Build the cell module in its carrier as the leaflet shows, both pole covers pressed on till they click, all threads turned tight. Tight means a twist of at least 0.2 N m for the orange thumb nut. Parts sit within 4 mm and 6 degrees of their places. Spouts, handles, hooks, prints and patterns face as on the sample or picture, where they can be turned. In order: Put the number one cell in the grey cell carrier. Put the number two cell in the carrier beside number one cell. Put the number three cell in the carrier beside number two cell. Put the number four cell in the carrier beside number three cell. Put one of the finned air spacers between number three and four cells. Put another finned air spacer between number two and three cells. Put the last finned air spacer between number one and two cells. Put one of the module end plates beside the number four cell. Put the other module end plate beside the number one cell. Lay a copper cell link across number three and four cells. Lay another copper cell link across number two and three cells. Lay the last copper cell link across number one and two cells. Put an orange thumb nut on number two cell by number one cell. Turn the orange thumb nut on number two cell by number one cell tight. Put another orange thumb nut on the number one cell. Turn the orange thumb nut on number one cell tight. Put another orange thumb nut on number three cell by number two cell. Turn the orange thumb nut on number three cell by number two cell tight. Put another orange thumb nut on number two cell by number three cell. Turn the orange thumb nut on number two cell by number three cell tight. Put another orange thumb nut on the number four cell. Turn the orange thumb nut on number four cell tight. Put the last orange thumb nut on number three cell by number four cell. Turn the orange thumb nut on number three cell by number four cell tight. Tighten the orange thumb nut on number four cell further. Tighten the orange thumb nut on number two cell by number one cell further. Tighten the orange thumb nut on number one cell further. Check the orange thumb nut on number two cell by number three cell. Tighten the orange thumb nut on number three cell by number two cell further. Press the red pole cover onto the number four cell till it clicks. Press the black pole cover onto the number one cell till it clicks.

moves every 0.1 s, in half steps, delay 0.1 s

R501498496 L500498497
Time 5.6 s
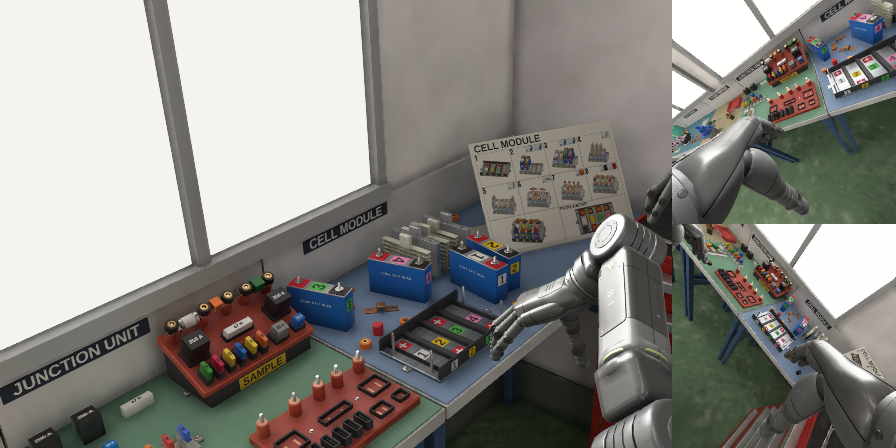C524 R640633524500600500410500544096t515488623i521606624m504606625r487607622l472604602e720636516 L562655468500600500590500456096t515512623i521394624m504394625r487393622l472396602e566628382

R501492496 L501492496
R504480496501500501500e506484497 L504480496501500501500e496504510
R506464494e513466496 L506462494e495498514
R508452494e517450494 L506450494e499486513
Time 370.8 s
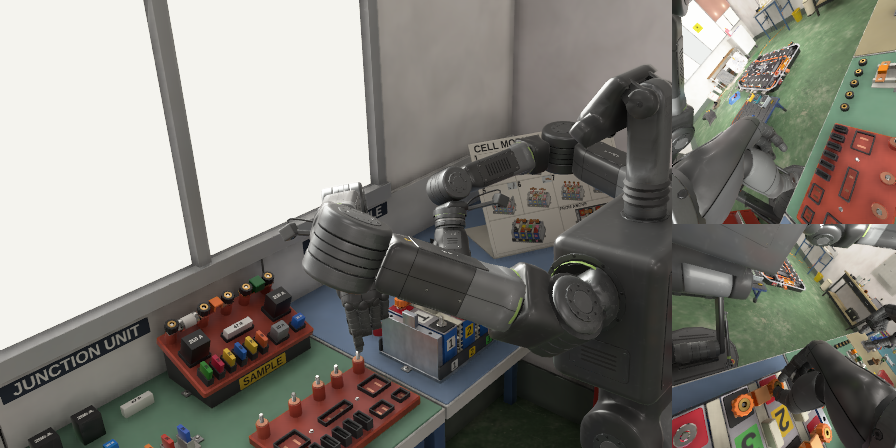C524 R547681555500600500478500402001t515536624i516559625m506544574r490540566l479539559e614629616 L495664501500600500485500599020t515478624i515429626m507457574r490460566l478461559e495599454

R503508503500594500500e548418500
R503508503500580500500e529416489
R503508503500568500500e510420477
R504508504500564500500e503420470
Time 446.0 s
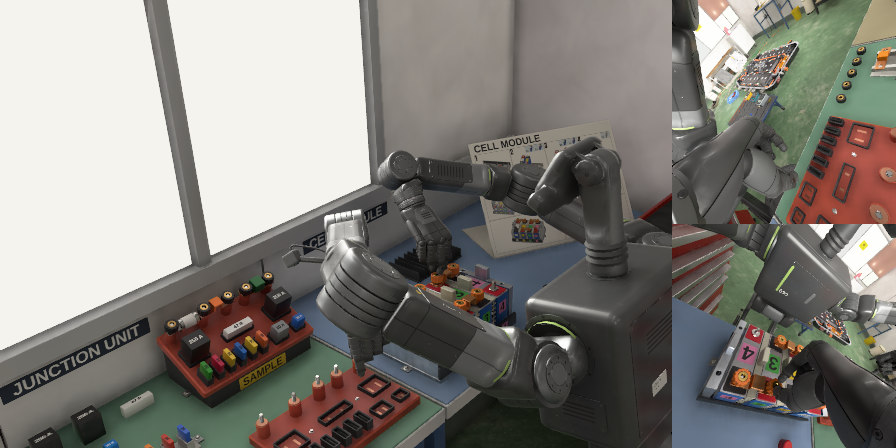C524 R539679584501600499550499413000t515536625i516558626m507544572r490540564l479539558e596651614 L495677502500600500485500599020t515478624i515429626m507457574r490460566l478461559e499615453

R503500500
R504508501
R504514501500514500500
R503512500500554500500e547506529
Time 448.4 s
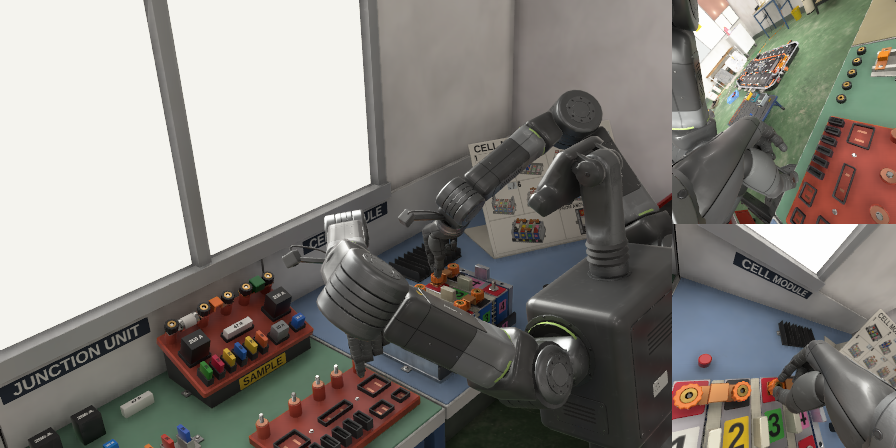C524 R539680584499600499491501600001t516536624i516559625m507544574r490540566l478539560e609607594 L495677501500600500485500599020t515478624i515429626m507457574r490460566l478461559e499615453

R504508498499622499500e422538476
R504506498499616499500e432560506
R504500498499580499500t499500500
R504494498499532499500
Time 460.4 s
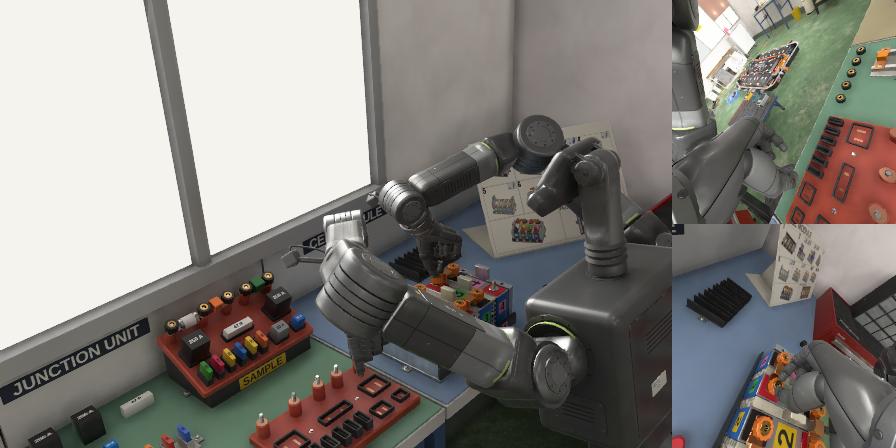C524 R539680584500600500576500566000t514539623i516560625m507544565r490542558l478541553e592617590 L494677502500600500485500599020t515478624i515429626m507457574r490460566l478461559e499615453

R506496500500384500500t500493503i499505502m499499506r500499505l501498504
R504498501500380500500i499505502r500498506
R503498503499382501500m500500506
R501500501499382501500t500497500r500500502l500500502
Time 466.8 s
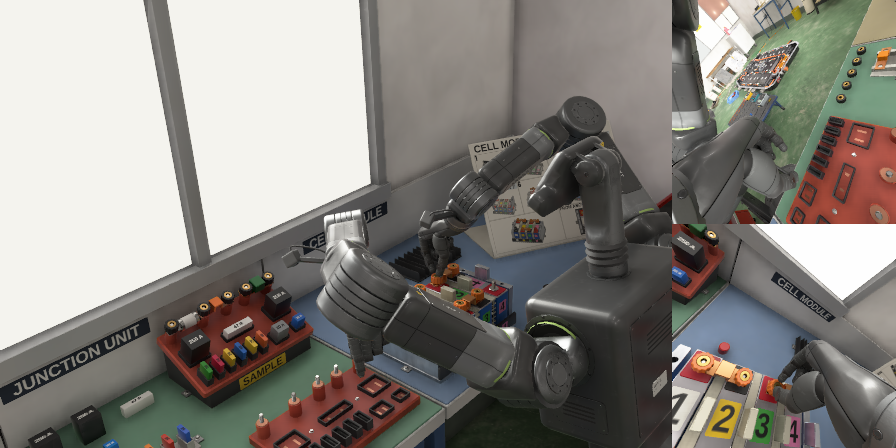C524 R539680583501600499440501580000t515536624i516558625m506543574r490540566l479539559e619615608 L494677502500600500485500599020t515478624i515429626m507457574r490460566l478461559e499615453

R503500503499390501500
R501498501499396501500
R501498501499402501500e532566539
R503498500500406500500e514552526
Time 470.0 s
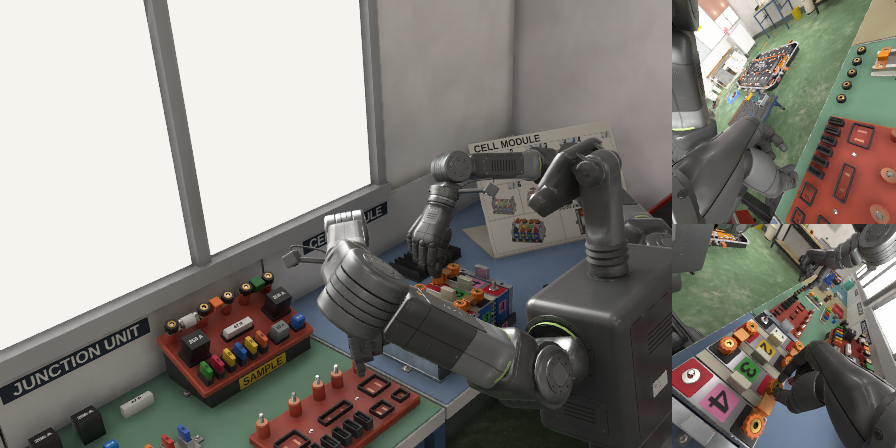C524 R539681584500600500433500426000t514535624i516558625m506543574r490540566l479539559e626644625 L495677502500600500485500599020t515478624i515429626m507457574r490460566l478461559e499616453

R503508500500598500500i499503501e541418472
R503508500500596500500e519418464
R504508498500596500500e499420456
R504508498500596500500t502500500e482420449
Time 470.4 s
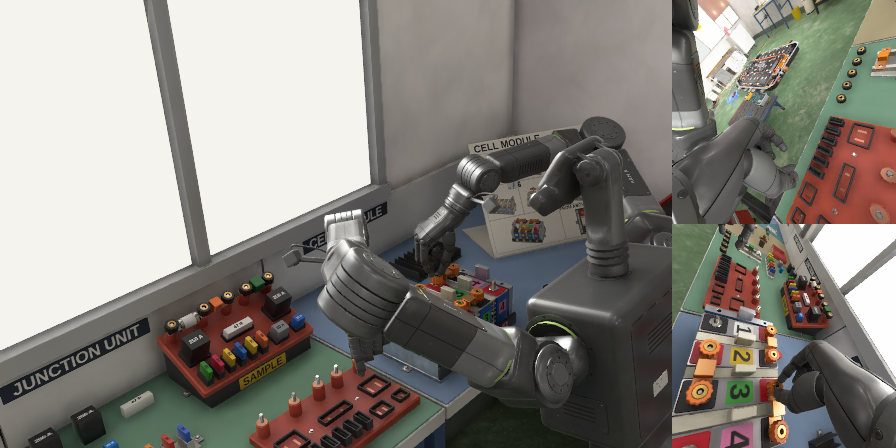C524 R539681584500600500401500485000t514535624i516557625m506543574r490540566l479539559e635629620 L495676502500600500485500599020t515478624i515429626m507457574r490460566l478461559e499615453

R504508498501600499500i499504501e460422440
R503508500500608497500t503500500e438424428
R503508500500618497500e421430418
R503508500501620499500e410442411
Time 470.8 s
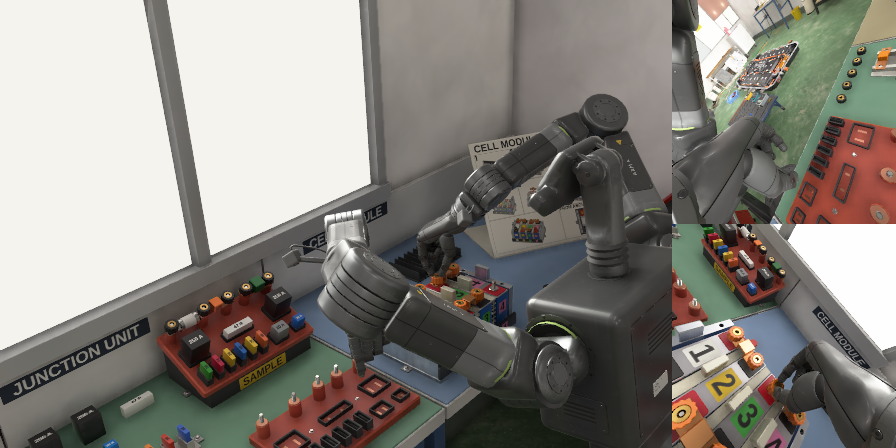C524 R539681584500600500414500552000t515535624i516558626m506543574r490540566l479539559e628613609 L495677502500600500485500599020t515478624i515429626m507457574r490460566l478461559e499615453

R503508500501622499500e400478432
R504508501501622499500e398506449
R504508501499622499500e405514453
R504508501499622499500e414512446
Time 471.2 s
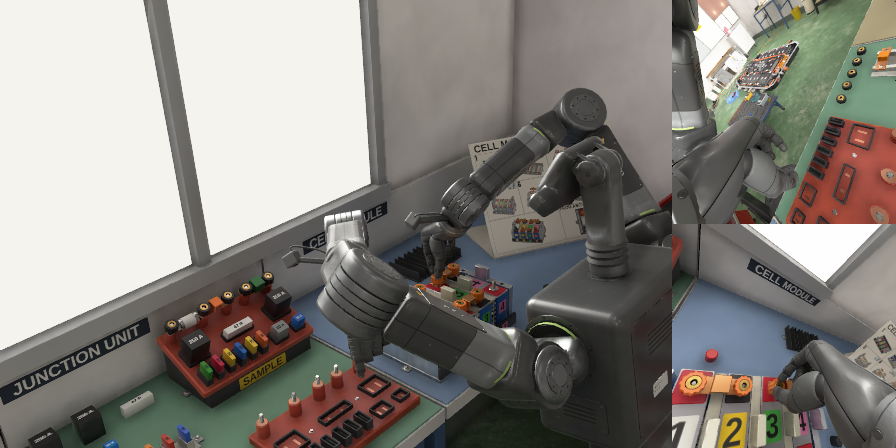C524 R539681584499600500480500598001t516535624i516559626m506543574r490540566l479539559e611607595 L494677501500600500485500599020t515478624i515429626m507457574r490460566l478461559e499615453

R504508498499622499500t499500500e420522455
R503508497500620500500e426552493
R504506498500604497500e439570523
R504498498499562499500t499500500
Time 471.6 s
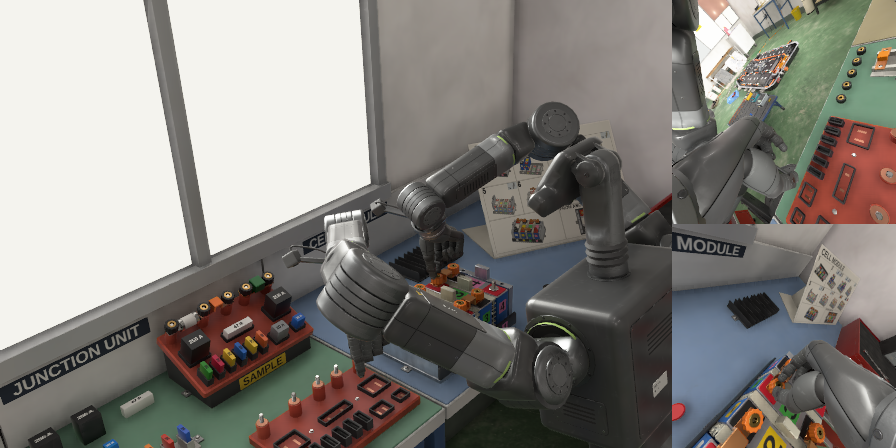C524 R539680584499600501559500581001t516535624i515560626m506543574r490540566l479539559e596612588 L495677501500600500485500599020t515478624i515429626m507457574r490460566l478461559e499615454

R504492498499506499500i500501500e497504500
R506492497499448501500i500501500e526458477
R506494497500408500500i500499499e547448486
R506494500500390500500i500498499
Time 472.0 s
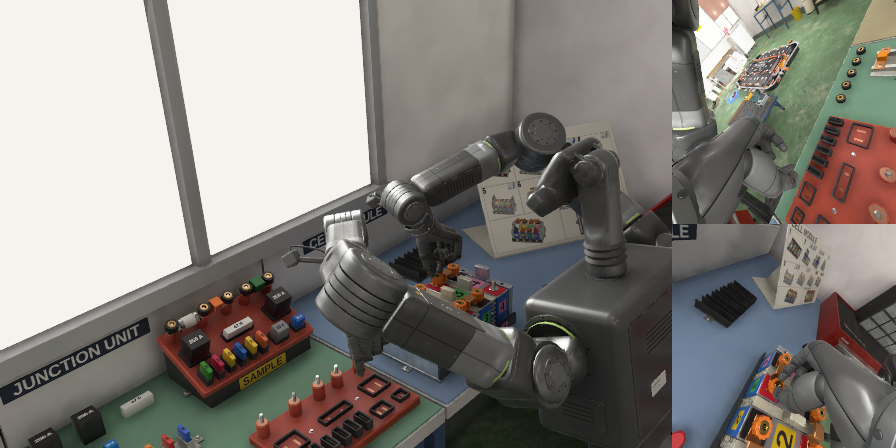C524 R539680584500600500568500573002t515535624i515561626m506543574r490540566l479539559e594614589 L494677502500600500485500599020t515478624i515429626m507457574r490460566l478461559e499615453

R504500501500388500500
R502498504499388501500
R501498501499388501500
R501498499500390500500
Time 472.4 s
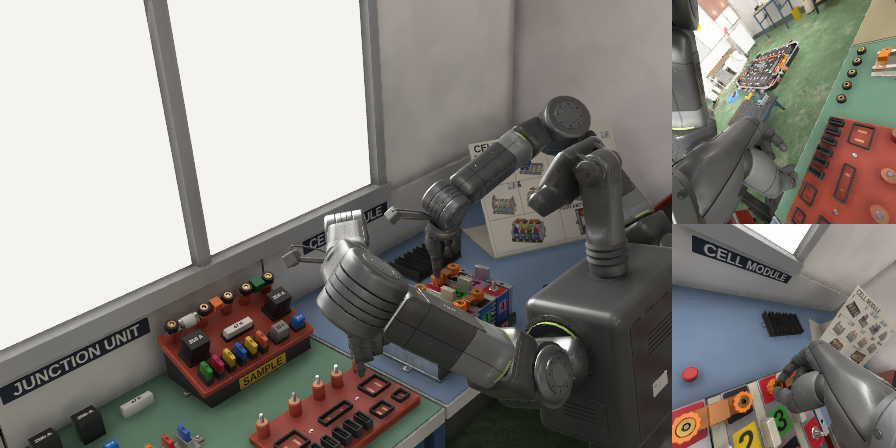C524 R539680584500600500497500600001t515535624i516559625m506543574r490540566l479539559e607610596 L495677502500600500485500599020t515478624i515429626m507457574r490460566l478461559e499615453

R503498497500390500500
R504498498500388500500e582552574
R504498501499390501500
R503500503499392501500e568568562
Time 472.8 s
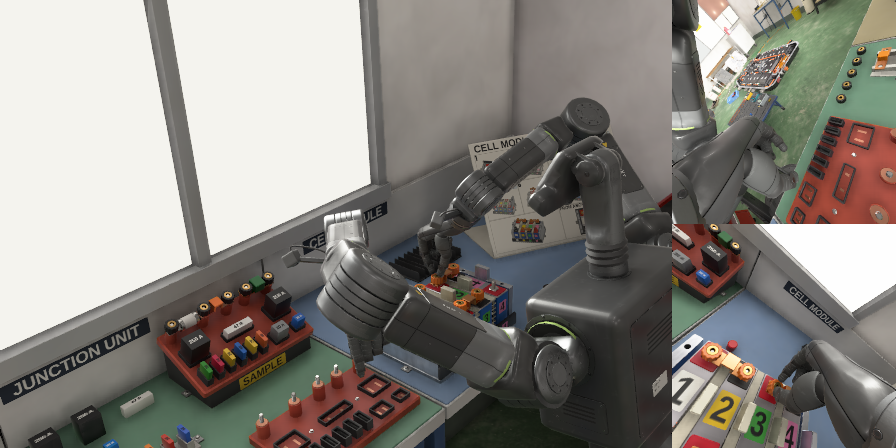C524 R539680583501600500428501570001t515535624i516559625m506543574r490540566l479539559e622617610 L494677501500600500485500599020t515478624i515429626m507457574r490460566l478461559e499615453

R501498501499396501500
R503498500500400500500
R503500500500404500500e519562533
R501500501500404500500
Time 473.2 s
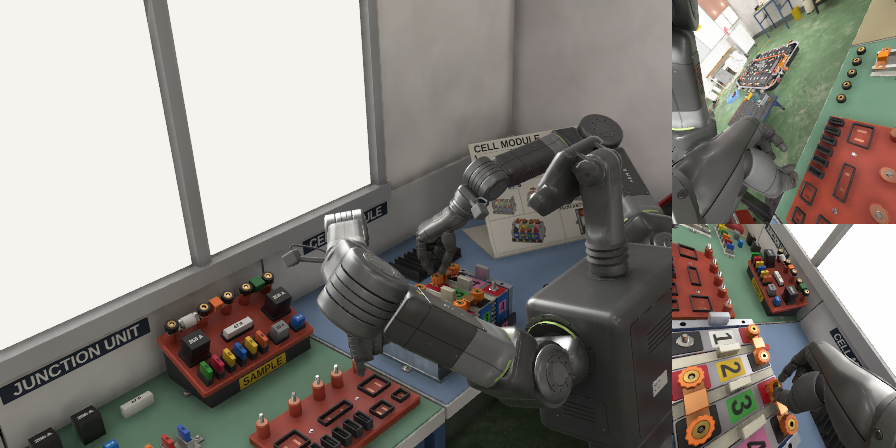C524 R540680583501600500400501504001t515535624i516559625m506543574r490540566l479539559e633631621 L495676502500600500485500599020t515478624i515429626m507457574r490460566l478461559e499615453

R501498501499404501500e480558519
R501498501500398500500
R501498499500394500500
R501500499500388500500e422550497
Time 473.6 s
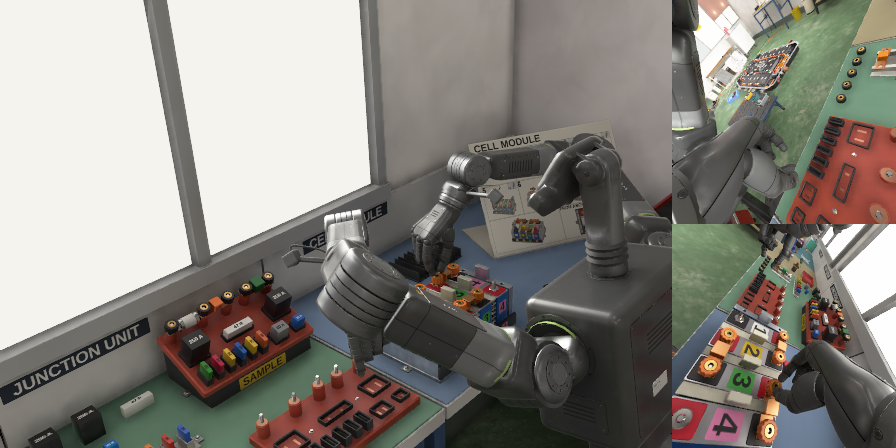C524 R540679584501600500419501442001t515535624i516559625m506543574r490540566l479539559e630642625 L495677502500600500485500599020t515478624i515429626m507457574r490460566l478461559e499615453

R501500499500386500500
R501498499500388500500e404522472
R501498499500388500500
R503498500500388500500e404504454
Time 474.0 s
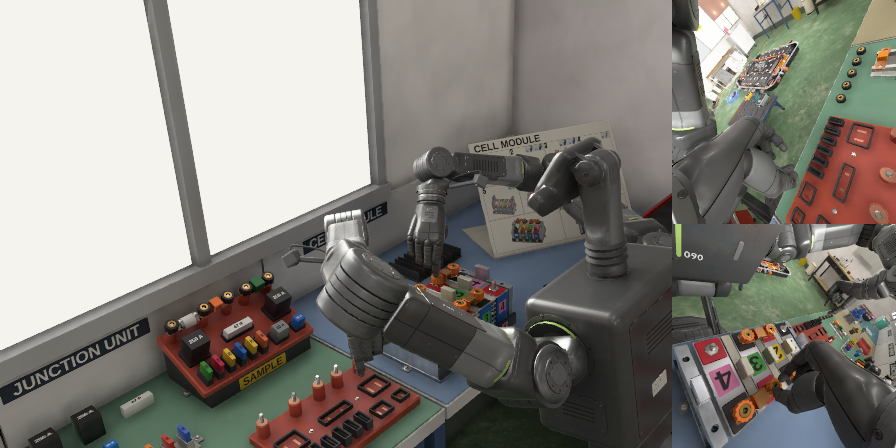C524 R539680584500600500482500402001t515535624i516559625m506543574r490540566l479539559e613651623 L494677502500600500485500599020t515478624i515429626m507457574r490460566l478461559e499615453

R503500500501386501500e408490447
R503500500503410500500e434476454
R503498500503452500500
R504498501
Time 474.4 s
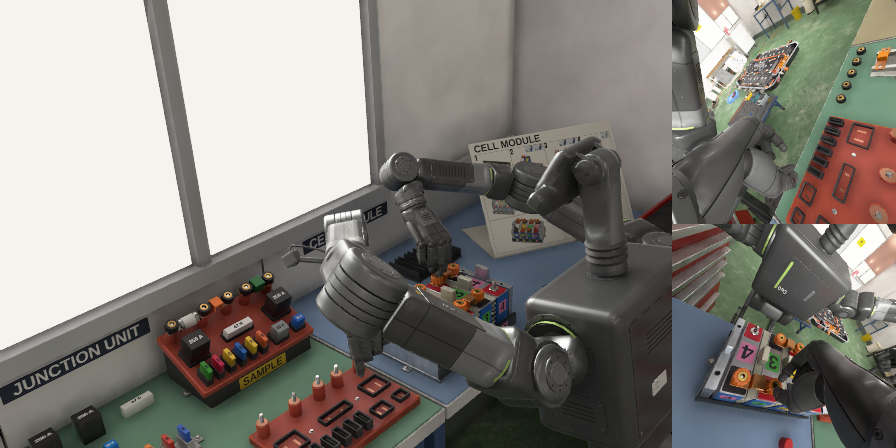C524 R539680583500600499553499415001t515535624i516559625m506543574r490540566l479539559e596650614 L494677502500600500485500599020t515478624i515429626m507457574r490460566l478461559e499615453

hold
hold
hold
hold
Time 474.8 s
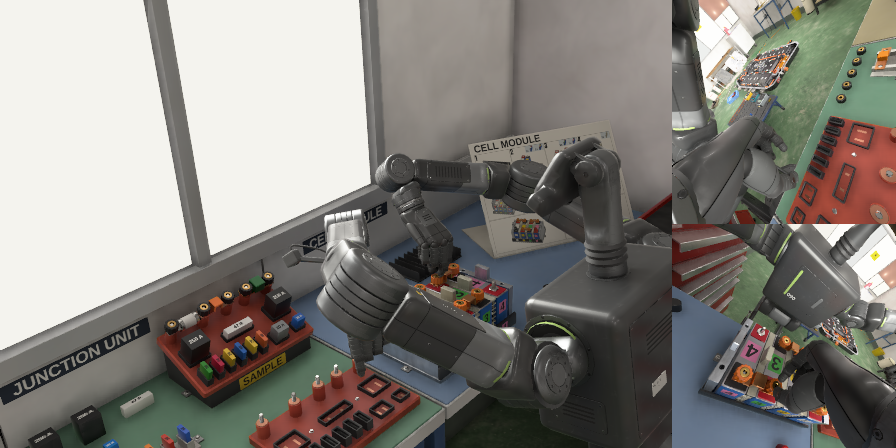C524 R540680584500600500558500419001t515535624i516559625m506543574r490540566l479539559e595649613 L495676502500600500485500599020t515478624i515429626m507457574r490460566l478461559e499615453

R501508499
R503514500500508500500
R504514501500546500500e532504524
R503508503500588500500e567500542
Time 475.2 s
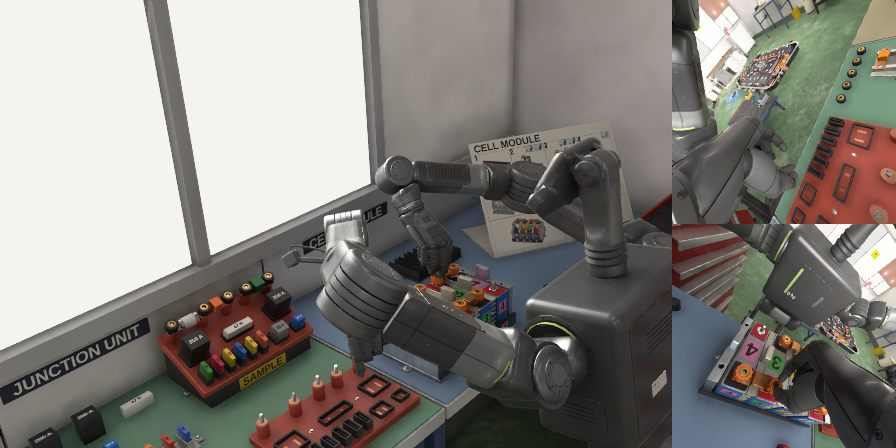C524 R539681583500600500557500418001t515535624i516559625m506543574r490540566l479539559e595649613 L494677501500600500485500599020t515478624i515429626m507457574r490460566l478461559e499616453

R503508503500616500500i500500501e596498552
R503508503500622500500t501501500e603494547
R503508503500622500500e608486538
R503510503500620500500t502501500e606472526
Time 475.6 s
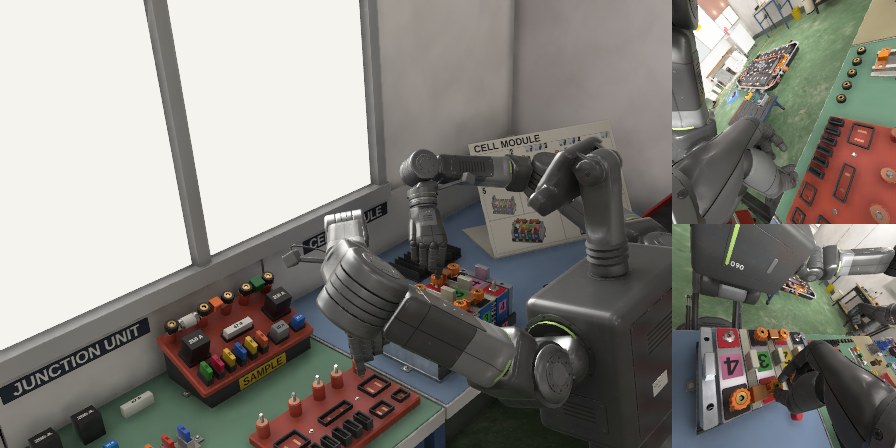C524 R539681583500600501492501400001t514535624i516558625m506543574r490540566l479539559e611648622 L495677502500600500485500599020t515478624i515429626m507457574r490460566l478461559e499615453

R503510503500616500500e594460512
R503508503500612500500e578446497
R504508501500606500500i499502500e563426481
R503508500499600501500e544412467
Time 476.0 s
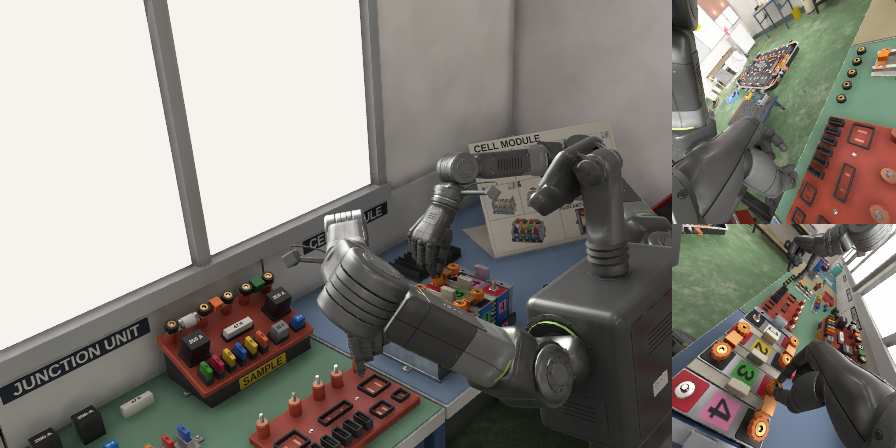C524 R539681584501600500423501436000t515535624i516557625m506543574r490540566l479539559e629640624 L495676502500600500485500599020t515478624i515429626m507457574r490460566l478461559e499615453

R504508498500594500500e526408456
R504508498500594500500e504408447
R504508498500592500500i499503501e486416441
R504508498500596500500e468416431
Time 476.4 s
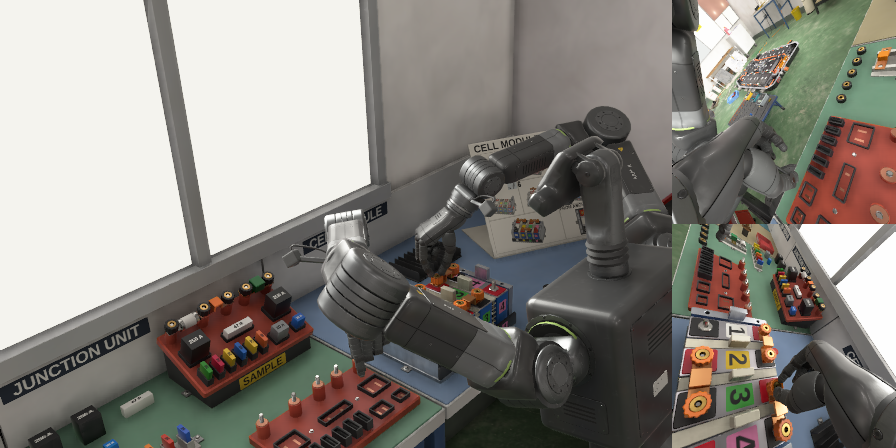C524 R539681584500600500400500497000t514535624i516558625m506543574r490540566l479539559e635622616 L495677502500600500485500599020t515478624i515429626m507457574r490460566l478461559e499615453

R504508498499604499500e448430429
R501508499500610497500e426452439
R501508499501618499500t502500500e410468438
R503508500501620499500e402486444
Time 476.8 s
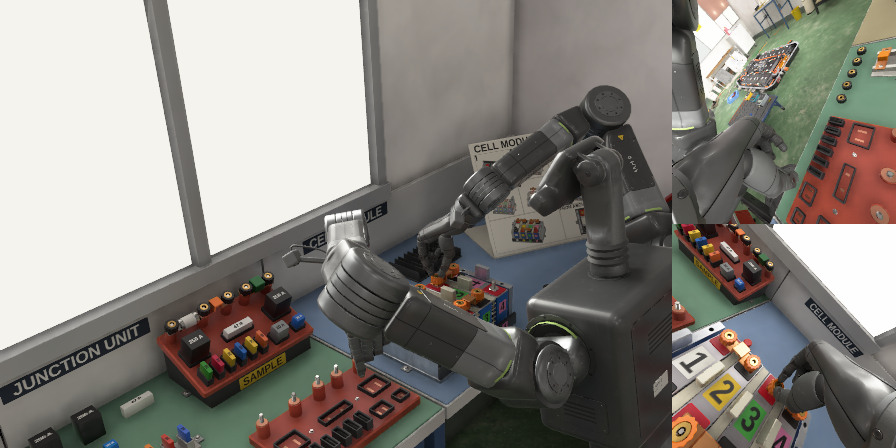C524 R539681584500600499422500562000t515536624i516558625m506543574r490540566l479539559e627608604 L495677501500600500485500599020t515478624i515429626m507457574r490460566l478461559e499615453

R503508500501620499500e396512463
R503508500499620499500e400520464
R504508501499620499500
R506508500500622497500
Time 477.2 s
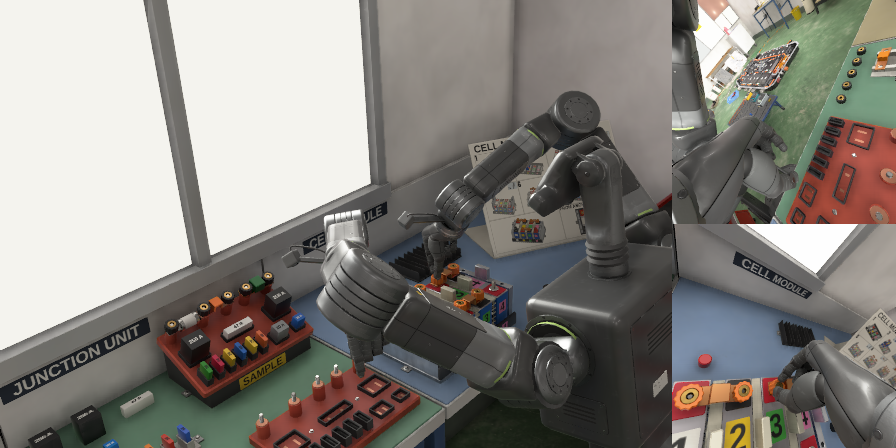C524 R539681584499600500491500600001t516535624i516559626m506543574r490540566l479539559e608608595 L494677501500600500485500599020t515478624i515429626m507457574r490460566l478461559e499615453

R506508497500620497500e423536471
R507508495499600499500e441548500
R507508495499558499500e467538510
hold
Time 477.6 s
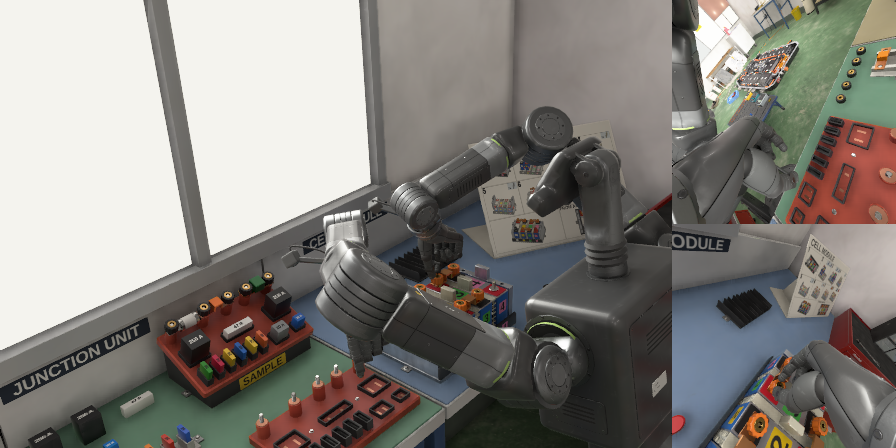C524 R539681584499600501565500576001t516536624i516560626m506543574r490540566l479539559e594614589 L494677502500600500485500599020t515478624i515429626m507457574r490460566l478461559e499615453

Rt499500500
Ri499501500
Rt499497500i499503500
R504500496t499490500i499509500
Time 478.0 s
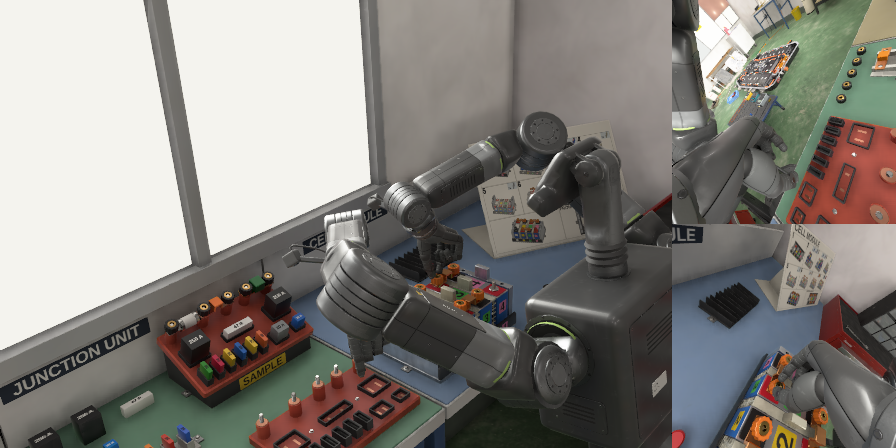C524 R539681584500600501571500570001t516536624i516559626m506543574r490540566l479539559e593615590 L495677502500600500485500599020t515478624i515429626m507457574r490460566l478461559e499615453

R504492496497496500500t499484500i499516500
R504490498497464500500i499517500e519474490
R504492501500426500500t500495500i500507500e540464498
R504494501500402500500i500498500e552472517
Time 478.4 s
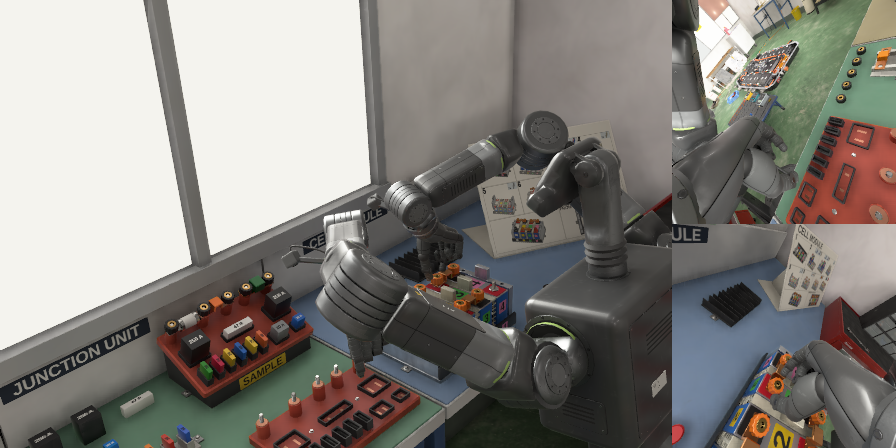C524 R539680584500600500565500576021t515522624i515573625m506543574r490540566l479539559e594614589 L494677502500600500485500599020t515478624i515429626m507457574r490460566l478461559e499615453

R503498500500398500500t500502500e555498547
R501498501499396501500
R503498500499396501500i500498500
R503498500500396500500i500499500
